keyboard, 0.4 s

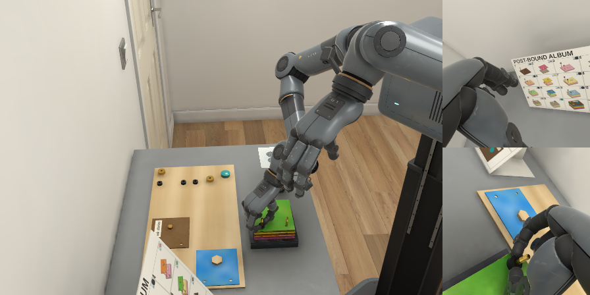R 85 945 950, 1 100 0, -85 1 -53, 5, tips 17 30 107, 25 58 109, 6 45 63, -14 43 56. L 139 491 635, 0 100 0, 79 0 61, 96, tips 17 13 122, 29 -106 123, 6 -107 125, -18 -107 121. Base. Camera 1858, -2 58 82, 100 3 0

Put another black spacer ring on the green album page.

R> r1 x1 thumb -2 -7 2 index 0 6 3
